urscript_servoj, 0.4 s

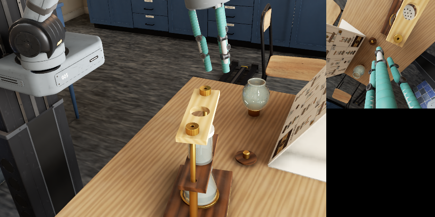R joints 40 -62 23 83 -26 76 14, 587 46 307, 20 1 -98, -20 -98 -5, 39. Torso joints 835. Camera 835 -647 638, -43 74 -52, 88 48 -6
servoj([0.6933, -1.0871, 0.3936, 1.4423, -0.4472, 1.3225, 0.2507])
rq_move(178)
set_torso([0.835])

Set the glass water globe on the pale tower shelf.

servoj([0.7633, -1.3040, 0.3792, 1.6510, -0.4029, 0.9155, 0.3300])
rq_move(85)
